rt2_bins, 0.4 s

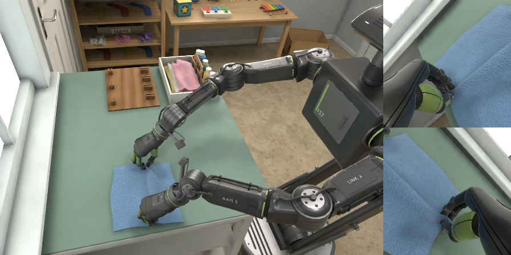R 698 -101 823, 2 0 -100, 98 18 2, 2, tips 17 43 122, 23 60 125, 5 59 125, -10 43 56, -22 42 50. L 704 111 825, 3 1 -100, -99 17 -2, 0, tips 17 -45 122, 24 -59 125, 5 -58 125, -10 -43 56, -22 -42 51. Base. Camera 756 573 1682, -22 -68 -70, -97 23 7

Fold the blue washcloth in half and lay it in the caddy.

0 128 128 139 128 128 128 255 128 128 128 128 128 128 128 128 128 128 128 128 128 128 128 128 128 139 128 128 128 255 128 128 128 128 128 128 128 128 128 128 128 128 128 128 128 128 128 128
